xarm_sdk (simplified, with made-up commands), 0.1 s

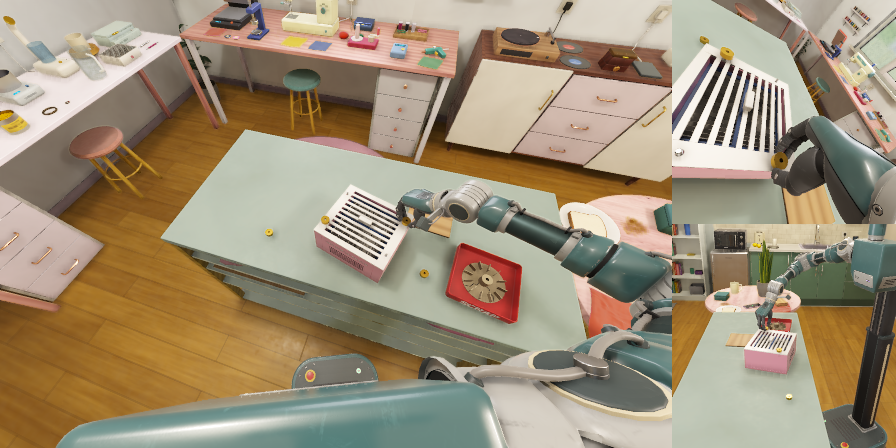R 493 -253 134, 1 1 -100, 88 48 1, 19, tips 14 27 124, 24 61 125, 6 61 125, -10 42 56, -22 42 51. Base. Head -5 58. Camera 122 -12 738, 53 -4 -85, -9 -100 0
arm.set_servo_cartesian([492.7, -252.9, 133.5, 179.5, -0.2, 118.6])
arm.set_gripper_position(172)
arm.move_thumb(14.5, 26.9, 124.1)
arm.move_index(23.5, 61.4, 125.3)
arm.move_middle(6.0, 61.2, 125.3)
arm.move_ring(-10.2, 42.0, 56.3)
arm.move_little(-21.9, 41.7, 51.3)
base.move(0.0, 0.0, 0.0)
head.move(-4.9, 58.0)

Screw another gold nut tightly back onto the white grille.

arm.set_servo_cartesian([493.0, -252.7, 132.9, 179.6, -0.3, 99.4])
arm.set_gripper_position(39)
arm.move_thumb(17.0, 36.2, 121.9)
arm.move_index(22.6, 56.2, 123.8)
arm.move_middle(6.0, 56.8, 123.9)
arm.move_ring(-10.2, 42.5, 55.8)
arm.move_little(-21.3, 41.1, 51.5)
head.move(-4.8, 57.8)
